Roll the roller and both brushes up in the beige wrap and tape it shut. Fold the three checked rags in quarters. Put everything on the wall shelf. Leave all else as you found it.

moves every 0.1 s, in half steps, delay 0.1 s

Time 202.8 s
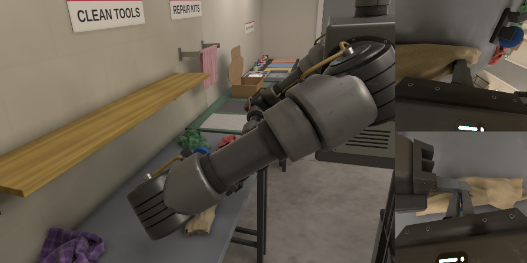C522 R498646460431571517524500597008e554591524 L495650464518567572516426565000e479576358

hold
hold
L500504500
L500506500
L502506501
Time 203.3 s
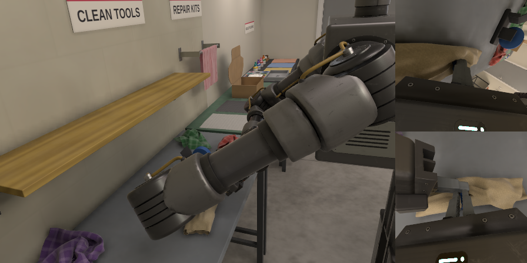C522 R498646460431571517524500597008e555591524 L495650464518567572516426565000e479576358

L502506501
L500508500
hold
L503508499
hold
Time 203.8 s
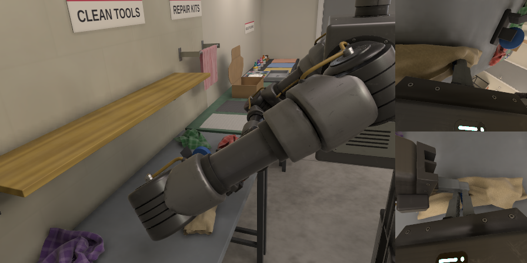C522 R498646460431571517524500597008e554591524 L495650465518566573516425565000e479577358

hold
L503510499
hold
hold
hold
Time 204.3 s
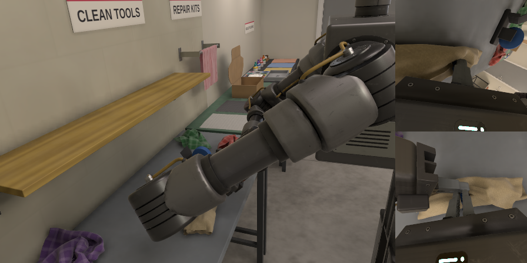C522 R498646460431571517524500597008e554591524 L495651465518566573516425564000e479577357

hold
hold
hold
R502500501500500500505
R503500499500500500506
R503500497
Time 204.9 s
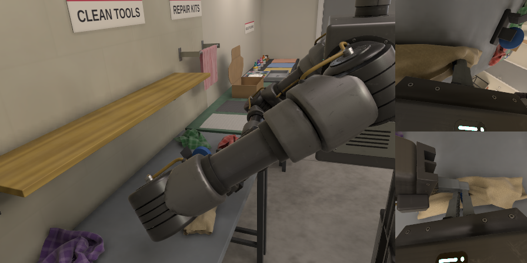C522 R499646460431571517524500597014e554591524 L495651465518566573516425564000e479577357

R504498495500500500506
R504498495
R502500494500500500507
R502500494
R502498494500500500507
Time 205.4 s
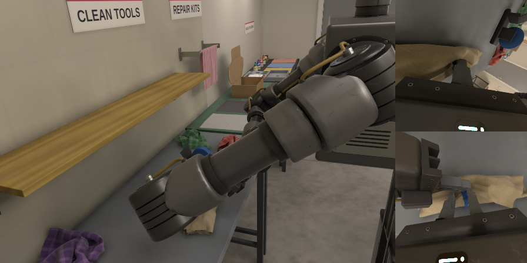C522 R499646458431571517524500597027e554591523 L495651465518566573516425564000e479577357

R501498492
R500498494500500500507
R502498494
R502498494500500500503
R500500494
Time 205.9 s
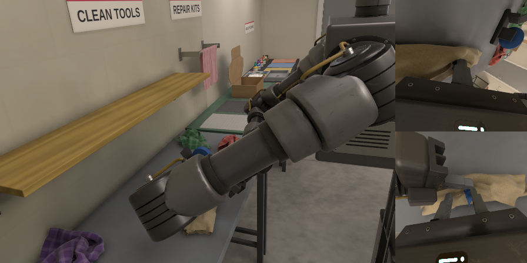C522 R500645456431571517524500597044e554592521 L495651465518566573516425564000e479577357

hold
hold
R500500500
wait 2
R500498500
R499496502
R501492503
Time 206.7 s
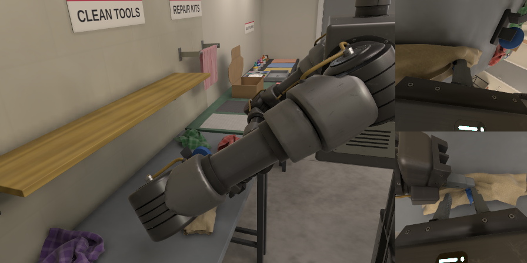C522 R500645456431571517524500597044e554592521 L495651465518566573516425564000e479577357

R501490503500502500497
R501490503
R499490504500500500496
R499488504
R498488506500500500488
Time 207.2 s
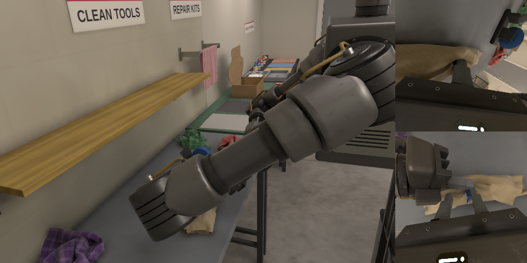C522 R500642456431571517524500597040e556594522 L495651464518566573516425564000e479577358

R498492508
R501498511500500500489
R499500510
R498500512500500500492
R498502512
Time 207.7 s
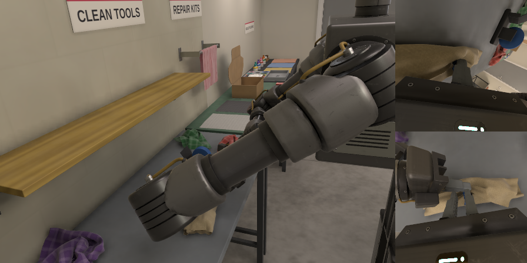C522 R500641459431571517524500597010e557593524 L495651465518566573516425564000e479577357

R498502512500500500493
R499504510
R499506508
R499508504
R497510501
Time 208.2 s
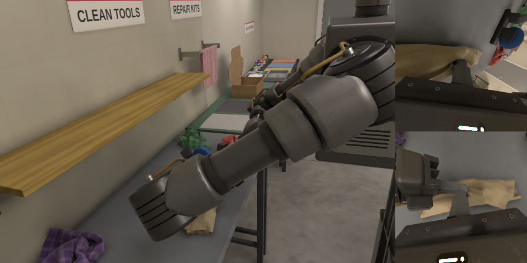C522 R500642461431571517524500597000e557592526 L495651465518566573516425564000e479577357

R498512499
R499512502
R499510502
R500506500
hold
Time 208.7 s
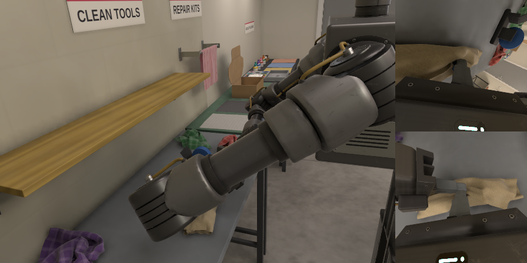C522 R499645461431571517524500597000e555591525 L495651465518566573516425564000e479577357

hold
hold
R499502502
R499504502
R499506502
R500508500
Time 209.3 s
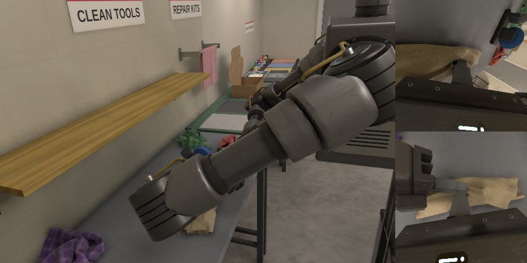C522 R499646461431571517524500597000e555590525 L495651465518566573516425564000e479577357

R500508500
R500508500
R500506500
R500506500
R498506499
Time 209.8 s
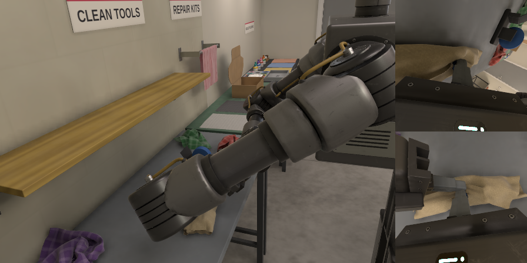C522 R499647461431571517524500597000e554589525 L495651465518566573516425564000e479577357

R497506501
R499506502
R500506500
R500508500
R500508500
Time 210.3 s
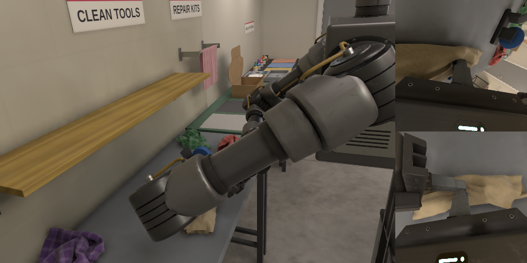C522 R499649461431570517524500597000e552588524 L495651464518566573516425564000e479577357

R499508502 L500508500
R499506502
R499506502 L500510500
hold
R499506502
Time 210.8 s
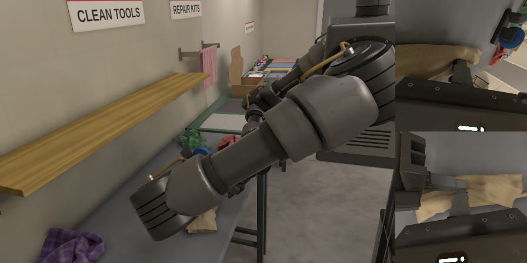C522 R499649461431570517524500597000e552588524 L495651465518566573516425564000e479577358

hold
hold
R497506501
hold
hold
R500506500
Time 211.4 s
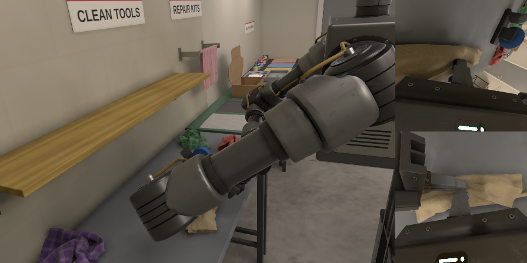C522 R499649461431570517524500597000e552588524 L495651465518566573516425564000e479577358

hold
R502506501
R502504501
R502504501
R504504499
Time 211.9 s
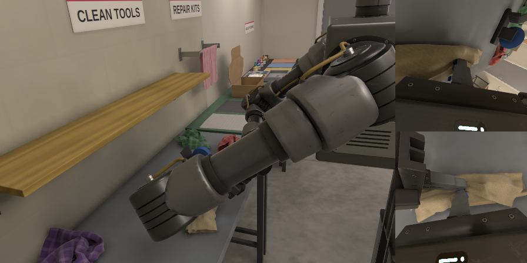C522 R500650461431570517524500597000e552588524 L495651465518566573516425564000e479577358

R504504499
R502506501
R502504501
R502504501
R502504501
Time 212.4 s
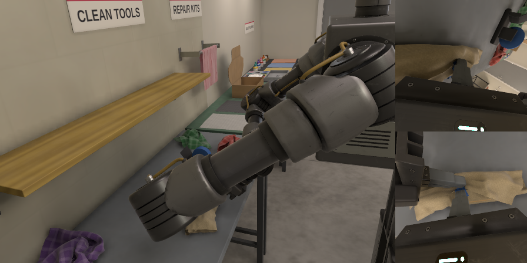C522 R501651461431571517524500597000e551588524 L495651465518566573516425564000e479577358

R502502501
R504502501
R502504501
R502504501
R503504499
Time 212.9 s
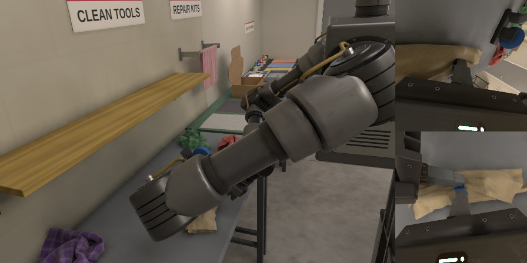C522 R502651461431571517524500597000e551587524 L495651465518566573516425564000e479577358

R502506501
hold
hold
R498504499
hold
hold
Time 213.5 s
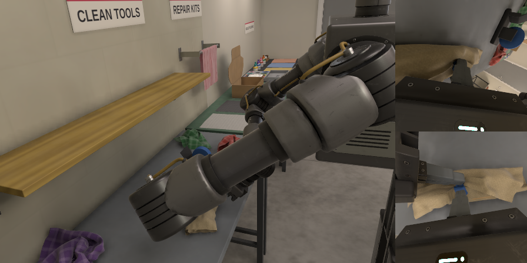C522 R502652460431570517524500597000e550587523 L495651465518566573516425564000e479577358

R497504501
hold
hold
hold
R500498500
R504496499
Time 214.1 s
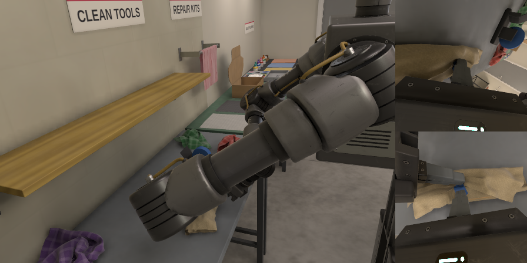C522 R502651460431570517524500597000e551587523 L495651465518566573516425564000e479577358

R509490499
R514484496500500500517
R516480497
R516480497500500500533
R516482495
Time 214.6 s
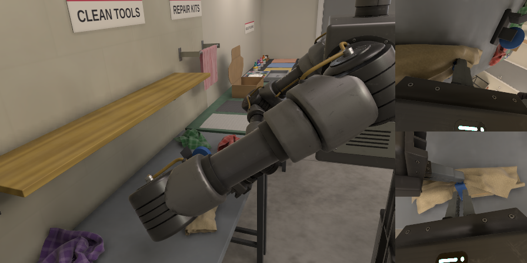C522 R506647460431571517524500597023e553589525 L495651465518566573516425564000e479577358

R516484495500500500517
R511486497
R507490498
hold
hold
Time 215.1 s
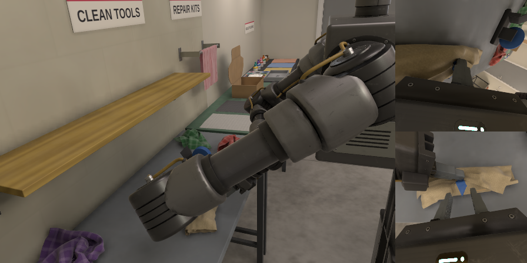C522 R509644459431571517524500597040e555590525 L495651465518566573516425564000e479577358

hold
L500502500
L501500498
L499494497
L497488495
L496482492
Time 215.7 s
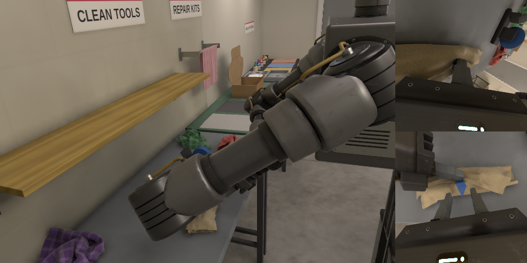C522 R509644459431571517524500597040e555590525 L495650464518567572516426565000e479576357

L495482490
L493484489
L493486489
L493484489
L495486488
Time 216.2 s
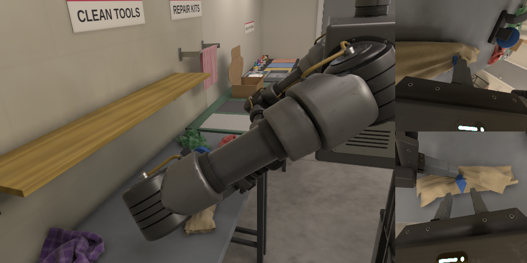C522 R509644459431571517524500597040e555590525 L493646461518567572516426565000e477573354

L497490491
L497492495
L499496497
hold
hold
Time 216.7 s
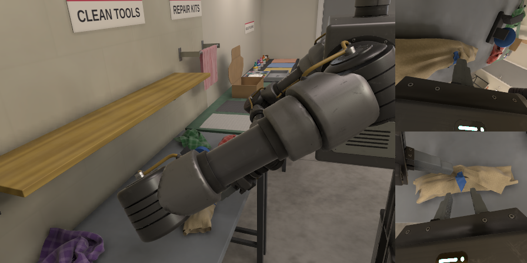C522 R509644459431571517524500597040e555590525 L492643460518567572516426565000e477572352

L500500500
hold
hold
hold
hold
R500498500498496499497 L499498496501506504510
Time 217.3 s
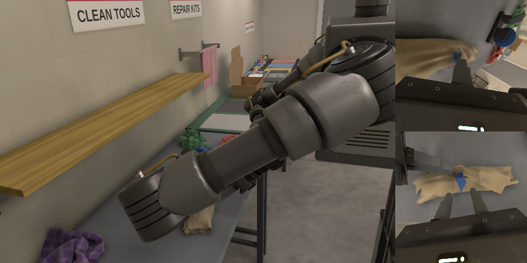C522 R509644459431571517524500597040e555590525 L492643460518567572516426565000e477572352

R497498501497490497493 L497496489499512508500
R493496502495480496500 L494492479500518513500
R491496501493474496496 L492488474501524517513
R491496503493472496500 L491488470500528519500
R491496503492470493495 L491486470499528521507
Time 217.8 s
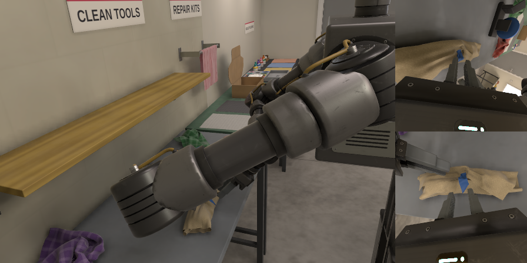C522 R507643459432573501506504600029e557586533 L491641454522569569537429560015e474566349

R491494501492470493500 L491488470498528520500
R493496502492472493496 L491488470498528518507
R489494503494476494500e494468525 L493488470500528519500
R489498503495482488495 L493492470499528521508
R489500503497488482500 L493494470500528519500
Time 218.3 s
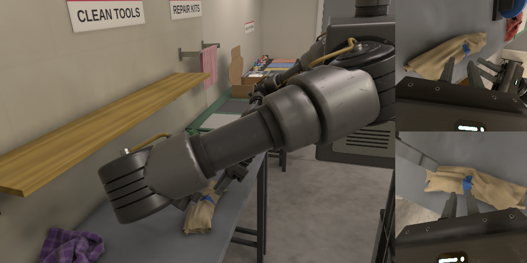C522 R504642460440578481483511598015e559581540 L489638446525575562564440547037e472558347

R488500505499494479496 L493496470500528519509e492470499
R488500505499498479500 L497496472499528521500
R488500505501500477497 L498496474498528520508
R487500506501500477500 L496496473498530520500
R486498504501500477500 L496496473500528519507
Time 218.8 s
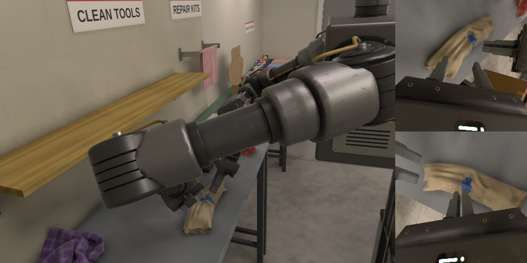C522 R501642461457588479483515597007e549573536 L487637438526580554585454527054e470550346

R488498505501500477500 L496498473500528519500
R489500503502502480500 L497498478500528519506
R489502503502504482500 L497500482499528521500
R491504503503506484503 L501502485498528520506
R490504505505508485503 L502502488498528520500
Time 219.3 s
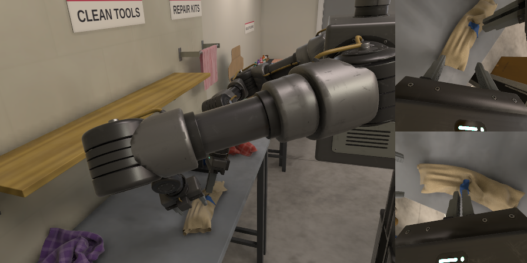C522 R498643462473595481488516598007e541567530 L486637432524585547596471503073e469545346

R492504506505508485493 L502504488499528521505
R491504501504508482500e473480474 L501504490500528519500
R491504501503508484500e471476472 L499502489500528519506
R491504503505508485500e473476472 L500502487499528521500
R492504504505508485500e474478470 L501502490499528521506
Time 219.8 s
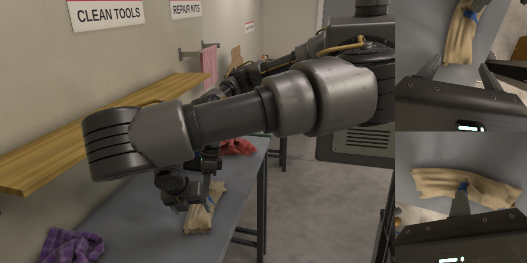C522 R495644463487598487498513599000e534562523 L487638429519589541597490477084e468542348

R492510504504506487500 L501504492498526518500
R491518503504506489500e481490473 L501506492499522515500
R493522502502504492500 L502504494499514508500
R496518501 L501504498e499494504
R501512498 Le499494504
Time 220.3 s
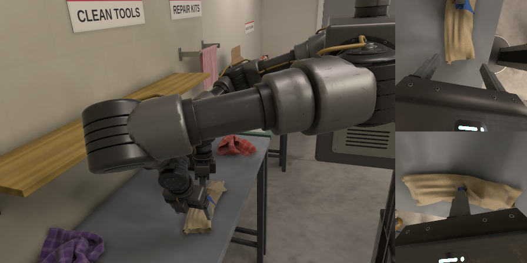C522 R493648463495599490503510599000e530561517 L487639427516591538592500462090e468540351

L499500502500498500503
hold
hold
hold
hold
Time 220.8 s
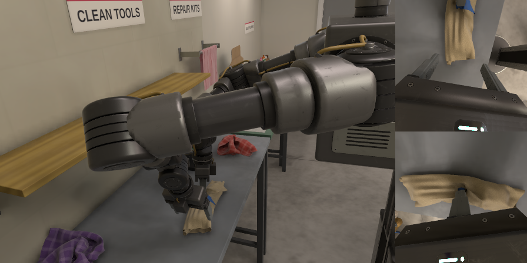C522 R493649463495599490503510599000e530561517 L487639428515591538593500463093e467540351

hold
R500502500
R500506500
R500510500
R500510500
R500508500
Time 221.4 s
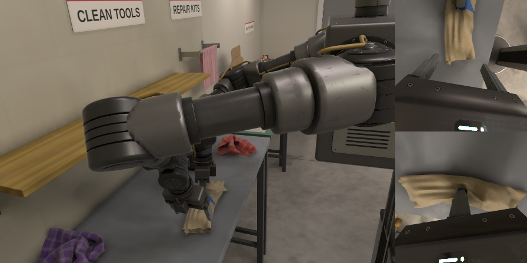C522 R493651463495599490503510599000e531562516 L487639428515591538593500463093e467540351

R502508501
R502508501
hold
R500504500
R502506501
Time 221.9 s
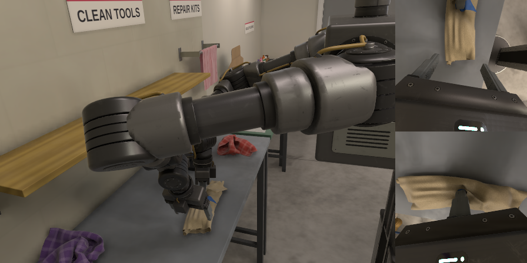C522 R493652463495599490503510599000e531563516 L487639428515591538593500463093e467540351

R502506501
R502508501
L500500500
R502508501
hold
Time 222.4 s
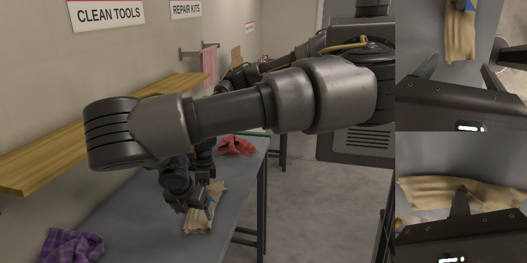C522 R493652463494599490503511599000e531563516 L487639428515591538593500463093e467540351

hold
hold
R502510501
hold
hold
R502502501
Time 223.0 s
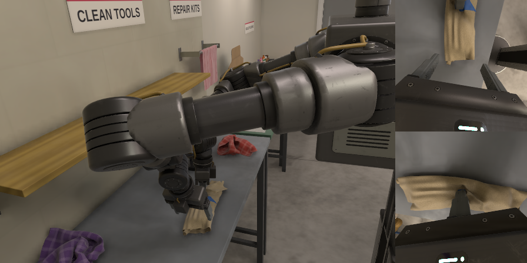C522 R493652463494599490503511599000e531563516 L487639428515591538593500463093e467540351

R502500501
R504494501
R506486500
R511488497500498500500
R516492495
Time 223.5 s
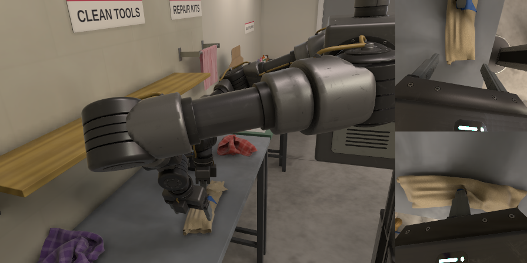C522 R494650463495599490503510599000e531562517 L487639428515591538593500463093e467540351

R518498495
R516502495
R511506497
R506508500
R502508501
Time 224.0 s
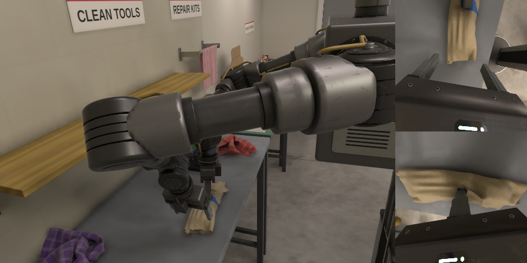C522 R498650462495599490502510599000e532563518 L487639428515591538593500463093e467540351

hold
R502506501
hold
hold
hold
R502508501
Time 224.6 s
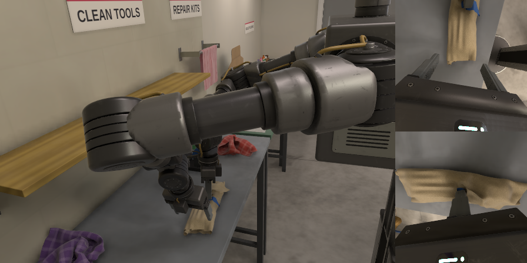C522 R498650462495599490502511599000e532563518 L487639428515591538593500463093e467540351

hold
hold
R502510501
hold
hold
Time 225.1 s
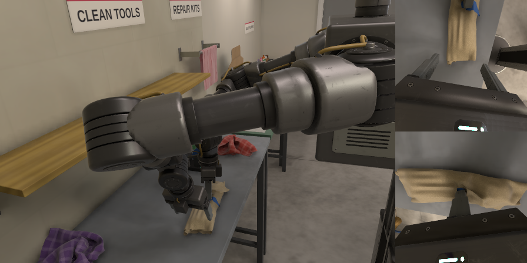C522 R498650462495599489502511599000e532563518 L487639428515591538593500463093e467540351

hold
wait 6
R501508503
hold
hold
R502508501
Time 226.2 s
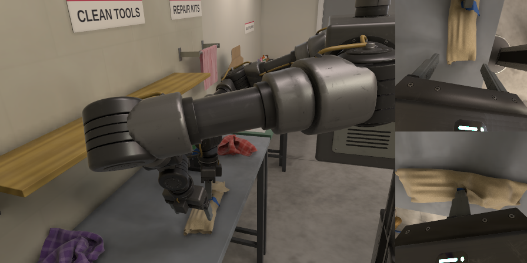C522 R498650462495599489502511599000e532563519 L487639428515591538593500463093e467540351

hold
R499498502
R501492503
R502484507500496500510
R506472513501490503500
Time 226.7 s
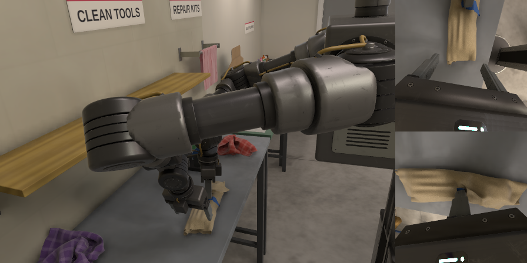C522 R498649463495599490502511599000e532562519 L487639428515591538593500463093e467540351

R508470520500482506516e503468528
R510476522498474508500
R510484527498468508508
R509488524498468508500
R509486524498470508507
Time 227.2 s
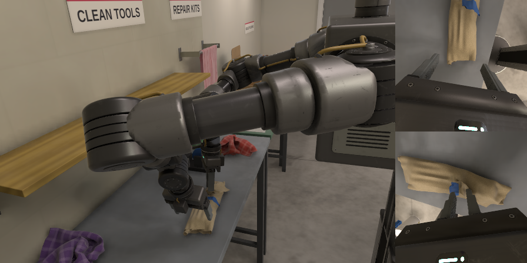C522 R500643468491599487480511597024e535556528 L487639428515591538593500463093e467540351

R509486524498468508500
R511486525497468510507
R511486525497468510500
R510486527498468508508
R509488524498470508500
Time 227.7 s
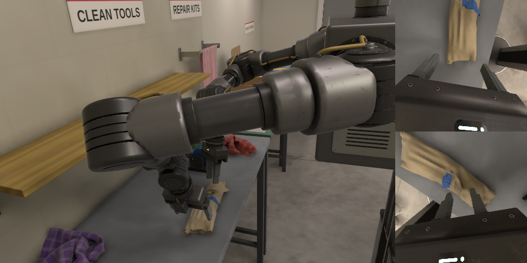C522 R503639475488598482451510587045e541552538 L487639428515591538593500463093e467540351

R509492524498470508507
R509496524498468508500
R509498524498468508508
R510498522497470510500
R509500524497470510508
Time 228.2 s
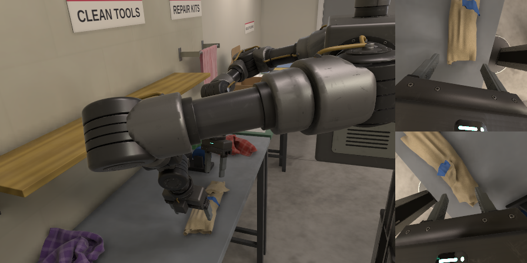C522 R505637482487596476427507568061e548550547 L487639428515591538593500463093e467540351

R508500521498470508500
R508500521498468508508
R509500524498468508500
R508500521499474508503
R506500515498482506500
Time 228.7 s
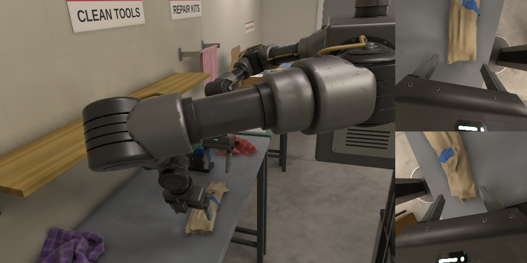C522 R507637488487595470410502544080e554549552 L487639428515591538593500463093e467540351

R504500508499488502500
hold
hold
hold
hold
